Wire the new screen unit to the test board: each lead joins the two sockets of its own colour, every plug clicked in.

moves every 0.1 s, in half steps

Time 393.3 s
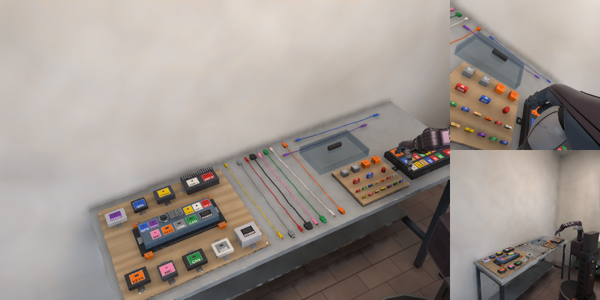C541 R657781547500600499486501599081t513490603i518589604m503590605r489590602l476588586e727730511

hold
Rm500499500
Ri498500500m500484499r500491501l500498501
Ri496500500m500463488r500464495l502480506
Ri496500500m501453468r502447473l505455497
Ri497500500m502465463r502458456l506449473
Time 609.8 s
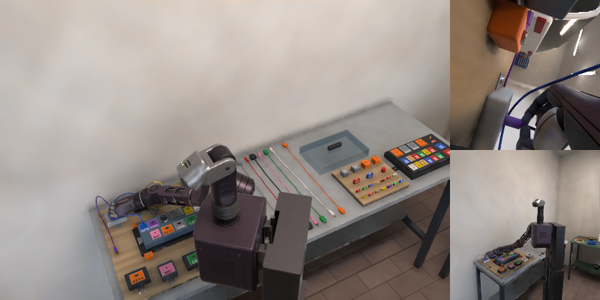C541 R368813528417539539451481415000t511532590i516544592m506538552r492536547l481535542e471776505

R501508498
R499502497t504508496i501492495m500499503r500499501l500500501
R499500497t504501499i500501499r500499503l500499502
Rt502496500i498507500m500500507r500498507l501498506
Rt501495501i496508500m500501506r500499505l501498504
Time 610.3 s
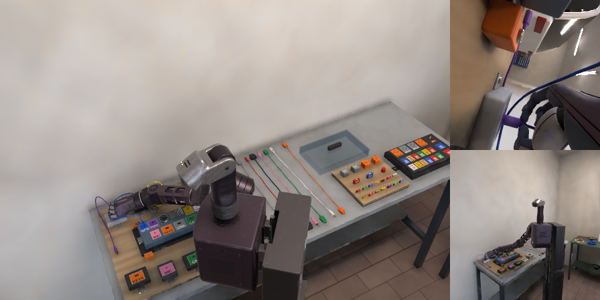C541 R368813528417539539451481415000t514530590i517547591m506537556r492535550l482534545e472776505

Rt501495501i497507500m500500505
Ri499503500m500499504r500500502l500500501
Rl500500501
Rt500501500i500499500l500500501
R510494495t500499500i500501500r500500502l500500501
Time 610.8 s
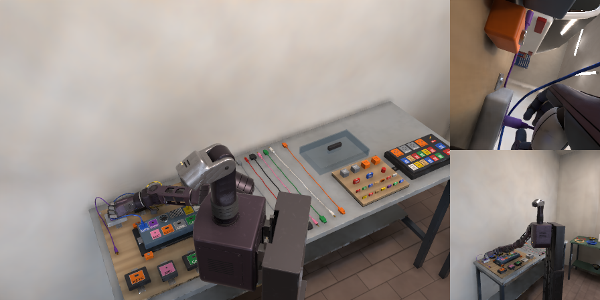C541 R368813528417539539451481415006t514526591i515553592m506536563r492534554l482533548e471776505

R527484488l500500501
R537468483l500500501
R533448483
R521426488
R509402490498500499500
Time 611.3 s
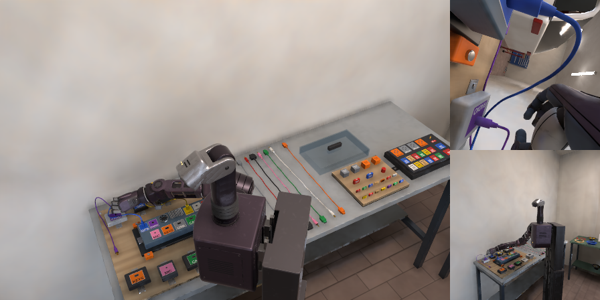C541 R375801525417540540451481415008t514525591i515554592m506536563r492534556l482533549e484773513

R502402488492502493500
R499424483482504486500
R500454479475506479500
R502476480474506477500
R504490482473508474500
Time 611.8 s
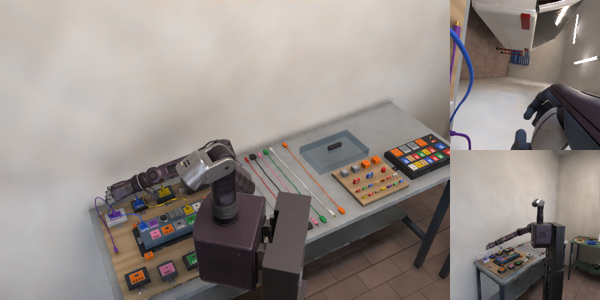C541 R375787521424554536445476420008t514525591i515554592m506536563r492534556l482533549e483747530

R504500480473508472500
R504504480471508472500
R505506478469508471500
R502508480469508471500
R500506479472508470500
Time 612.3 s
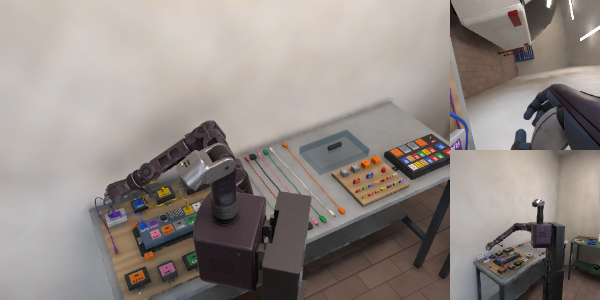C541 R376788516441577524433471432008t514525591i515554592m506536563r492534556l482533549e474728533

R500506479472508470500
R500504479471508472500
R502506480469508471500e475486492
R502508480469508471500e479498493
R502508480471508472500e485502493
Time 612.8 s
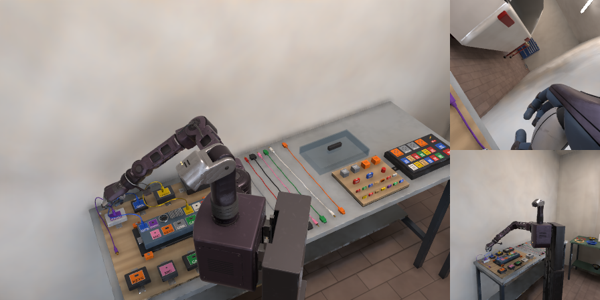C541 R377790511466594504421473445008t514525591i515554592m506536563r492534556l482533549e467722531

R500508479471508472500e483504493
R500508479471508472500e482510492
R500510479469508471500e480518491
R500506481469510471500e484512491
R500508479471510472500e480514489
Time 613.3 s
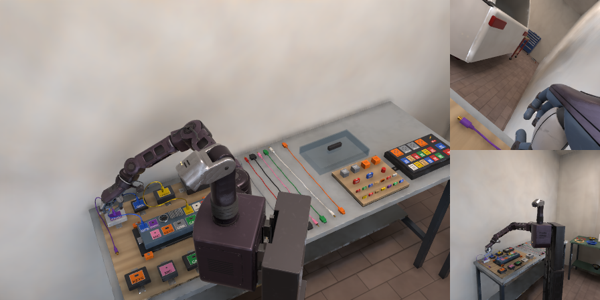C541 R378792506489597481412481457008t514525591i515554592m506536563r492534556l482533549e462724529

R501510477471508472500e483522488
R502512480469508473500e483532488
R502514482469508473500e482532486
R502524482471510472500e478538483
R500534479471508472500e478548476
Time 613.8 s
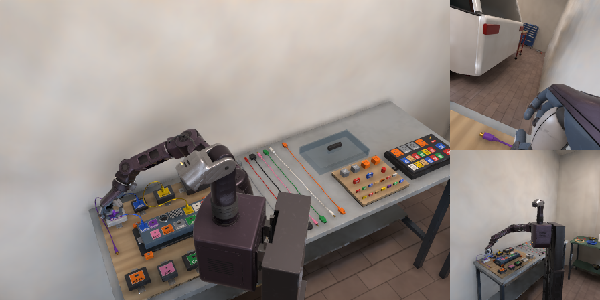C541 R379796500509590457406494467008t514525591i515554592m506536563r492534556l482533549e457731526

R502562482476508477500e476570469
R502588486482506484500e476586458
R502596492490504491500
R501584496
R501556496
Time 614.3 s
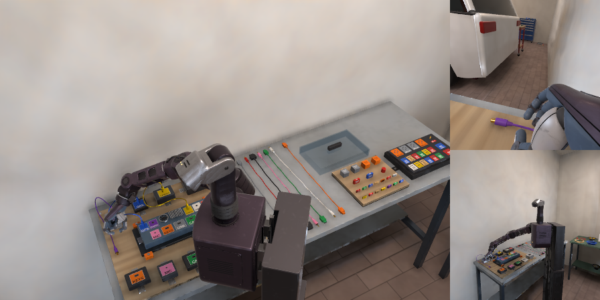C541 R380815498516583446404500471008t514525591i515554592m506536563r492534556l482533549e451749516

R501526498500500500500
hold
hold
hold
R499472497
